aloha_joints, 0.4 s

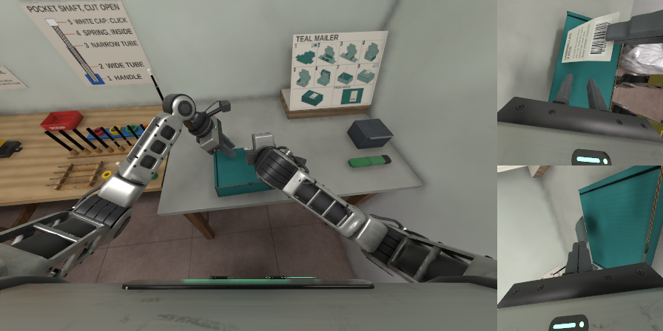R joints 21 16 -54 119 -11 -82 138, 453 -28 931, 78 12 -61, -61 -10 -79, 0. L joints 32 17 -30 93 55 -90 -44, 473 58 903, 9 -52 -85, -99 -16 0, 28. Torso joints 464. Base. Head 0 55. Camera 112 0 1326, 57 0 -82, 0 -100 0
[0.566, 0.302, -0.517, 1.625, 0.961, -1.575, -0.765, 0.26, 0.370, 0.283, -0.937, 2.069, -0.200, -1.432, 2.416, 0.00, 0.464, 0.000, 0.000, 0.000, -0.001, 0.960]

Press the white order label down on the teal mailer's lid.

[0.566, 0.301, -0.517, 1.624, 0.961, -1.574, -0.765, 0.26, 0.281, 0.311, -0.974, 2.055, -0.279, -1.350, 2.461, 0.00, 0.464, 0.000, 0.000, 0.000, -0.003, 0.958]
